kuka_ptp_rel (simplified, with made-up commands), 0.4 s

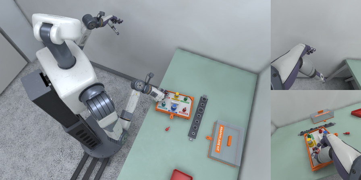R joints -2 12 -29 118 -46 -90 129, 493 -224 69, 76 1 -65, 1 -100 0, 1, tips 16 36 124, 16 59 125, 7 45 65, -10 42 57, -22 41 52. L joints -1 21 19 139 27 -83 66, 483 306 233, 53 -52 -67, -70 -71 0, 96, tips 15 12 123, 21 -106 124, 4 -106 125, -13 -107 122, -28 -104 102. Torso joints 778. Base. Camera 32 -570 1171, 25 39 -89, 82 -57 -2

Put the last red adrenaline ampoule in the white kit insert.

R: PTP_REL {A1 -0.24, A2 0.01, A3 0.02, A4 -0.54, A5 -0.11, A6 0.53, A7 0.52}
R: GRIP(0.0)
R: SET_thumb({thumb_x -0.4, thumb_y -1.6, thumb_z 0.4})
R: SET_index({index_x -0.4, index_y 1.5, index_z 0.4})
